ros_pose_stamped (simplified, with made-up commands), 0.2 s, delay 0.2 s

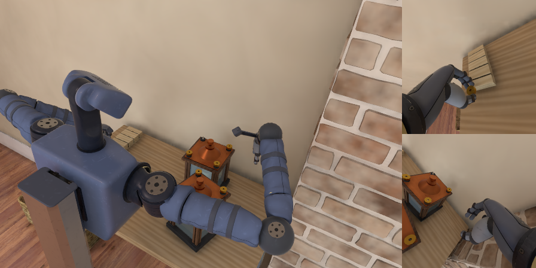R 476 -365 1203, 5 2 -100, 94 34 6, 37, tips 15 21 125, 23 72 125, 6 73 125, -10 40 66, -21 39 59. L 456 388 926, 6 2 -100, -95 -29 -7, 18, tips 15 -28 124, 24 -62 126, 7 -62 125, -10 -43 56, -21 -39 53. Base. Camera -450 -606 1994, 71 36 -61, 51 -86 7
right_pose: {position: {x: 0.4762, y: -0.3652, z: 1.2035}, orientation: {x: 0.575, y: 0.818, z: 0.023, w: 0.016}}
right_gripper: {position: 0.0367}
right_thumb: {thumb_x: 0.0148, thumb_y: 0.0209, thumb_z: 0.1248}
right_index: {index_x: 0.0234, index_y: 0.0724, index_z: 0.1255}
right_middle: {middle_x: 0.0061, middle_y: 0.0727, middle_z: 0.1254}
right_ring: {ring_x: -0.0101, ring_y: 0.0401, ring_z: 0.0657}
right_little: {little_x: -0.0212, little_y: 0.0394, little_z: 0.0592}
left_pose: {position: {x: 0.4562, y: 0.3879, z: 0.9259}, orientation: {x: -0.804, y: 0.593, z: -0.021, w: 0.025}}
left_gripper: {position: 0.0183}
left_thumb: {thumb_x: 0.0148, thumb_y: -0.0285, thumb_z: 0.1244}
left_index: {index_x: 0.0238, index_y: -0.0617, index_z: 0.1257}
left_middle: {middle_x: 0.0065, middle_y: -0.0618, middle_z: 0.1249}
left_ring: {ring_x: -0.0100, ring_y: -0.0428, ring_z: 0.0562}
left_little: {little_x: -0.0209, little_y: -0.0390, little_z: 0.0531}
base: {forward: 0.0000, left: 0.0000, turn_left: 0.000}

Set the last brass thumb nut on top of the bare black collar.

right_pose: {position: {x: 0.4764, y: -0.3655, z: 1.2033}, orientation: {x: 0.575, y: 0.818, z: 0.023, w: 0.016}}
right_thumb: {thumb_x: 0.0146, thumb_y: 0.0205, thumb_z: 0.1248}
right_index: {index_x: 0.0234, index_y: 0.0728, index_z: 0.1255}
right_middle: {middle_x: 0.0063, middle_y: 0.0731, middle_z: 0.1255}
right_ring: {ring_x: -0.0102, ring_y: 0.0400, ring_z: 0.0657}
right_little: {little_x: -0.0209, little_y: 0.0394, little_z: 0.0592}
left_pose: {position: {x: 0.4873, y: 0.2987, z: 0.9628}, orientation: {x: -0.809, y: 0.586, z: -0.019, w: 0.029}}
left_gripper: {position: 0.0035}
left_thumb: {thumb_x: 0.0169, thumb_y: -0.0475, thumb_z: 0.1183}
left_index: {index_x: 0.0218, index_y: -0.0515, index_z: 0.1228}
left_middle: {middle_x: 0.0062, middle_y: -0.0539, middle_z: 0.1218}
left_ring: {ring_x: -0.0102, ring_y: -0.0430, ring_z: 0.0557}
left_little: {little_x: -0.0203, little_y: -0.0388, little_z: 0.0533}
